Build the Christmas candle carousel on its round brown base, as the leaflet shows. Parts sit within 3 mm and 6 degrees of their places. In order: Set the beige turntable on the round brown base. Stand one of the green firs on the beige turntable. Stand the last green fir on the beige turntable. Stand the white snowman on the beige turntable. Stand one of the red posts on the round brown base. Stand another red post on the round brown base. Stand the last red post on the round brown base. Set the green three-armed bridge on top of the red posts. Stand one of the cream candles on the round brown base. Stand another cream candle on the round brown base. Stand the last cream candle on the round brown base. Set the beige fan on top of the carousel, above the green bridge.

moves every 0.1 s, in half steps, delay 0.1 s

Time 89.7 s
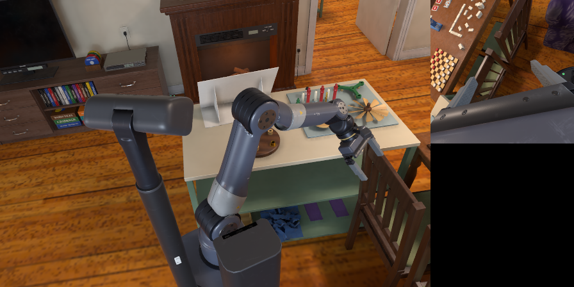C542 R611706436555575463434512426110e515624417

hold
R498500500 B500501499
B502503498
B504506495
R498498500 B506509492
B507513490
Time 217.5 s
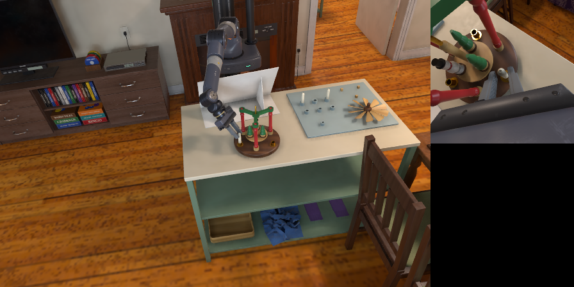C542 R504756548555579471452501412024e485673641

R473422529
R478410535
R485408536501500502536
R487404535
R487404535
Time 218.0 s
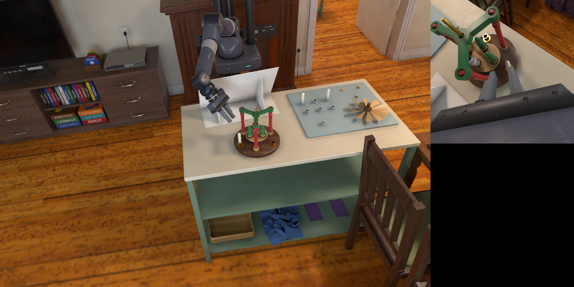C542 R497734556554579471452501412028e483654649

R486404533
R489406534
R490414531
R489428526
R490446519
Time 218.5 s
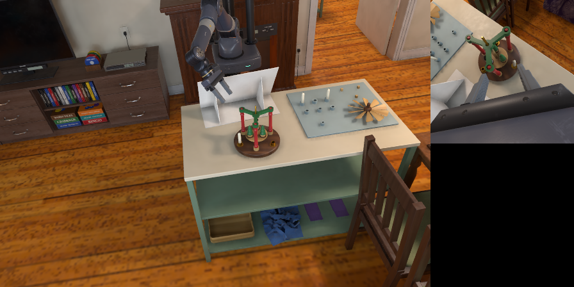C542 R494709564554579471452501412060e483638660

R493464513
R498482508
hold
R501498502
hold
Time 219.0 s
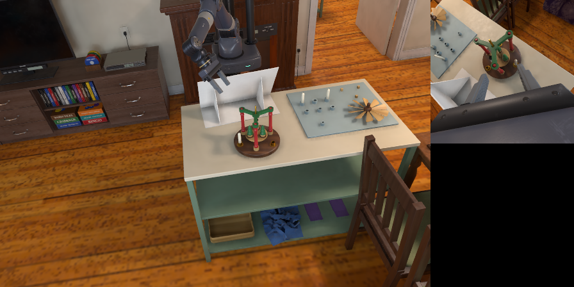C542 R493701567554579471452501412060e483634663

B500501500
B500509500
B499523500
B499538500
R506498503500500500500 B498549501
R504498503 B498554501
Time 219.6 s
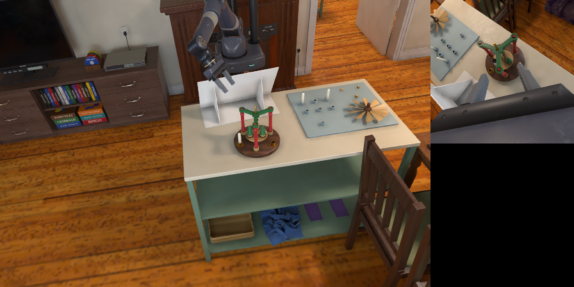C542 R501701568554579471452501412060e492634664

B498553501
B499544500
B499531500
B500516500
B500509500
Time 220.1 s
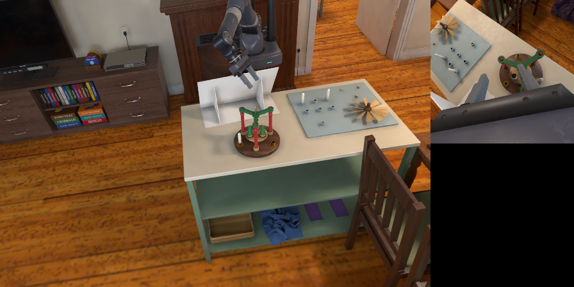C542 R528701572554579472452501412060e518635668

B501515500
B501531501
B502545501
B502553500
B502557500
